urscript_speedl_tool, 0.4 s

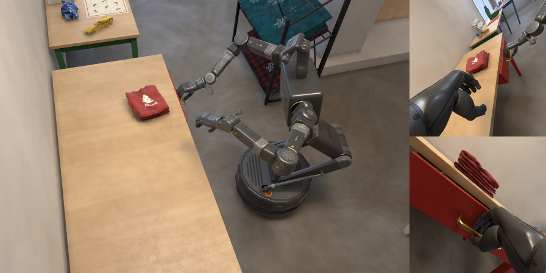R -49 1691 1630, -48 87 -15, -83 -50 -26, 12, tips 15 31 125, 21 61 125, 4 55 124, -12 62 122, -28 64 109. L 92 1450 1208, -19 97 16, 73 25 -64, 40, tips 15 -20 124, 21 -74 125, 4 -74 125, -13 -75 122, -28 -77 109. Base. Camera 2383, 5 78 62, 100 -6 0

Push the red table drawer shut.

speedl(in_tool([0.000, -0.002, -0.011, 0.00, 0.00, 0.00]), a=5) # right
rq_move(173) # right
set_thumb([0.001, -0.011, 0.000]) # right
set_index([-0.001, 0.012, -0.001]) # right
set_middle([0.001, 0.031, -0.001]) # right
set_ring([0.000, 0.011, 0.000]) # right
set_little([0.000, 0.013, 0.000]) # right
speedl(in_tool([0.000, 0.000, 0.000, 0.00, 0.00, 0.00]), a=5) # left
rq_move(149) # left
set_thumb([0.000, 0.000, 0.000]) # left
set_index([0.000, 0.000, 0.000]) # left
set_middle([0.000, 0.000, 0.000]) # left
set_ring([0.000, 0.000, 0.000]) # left
set_little([0.000, 0.000, 0.000]) # left
set_base([0.000, 0.000, -0.002])
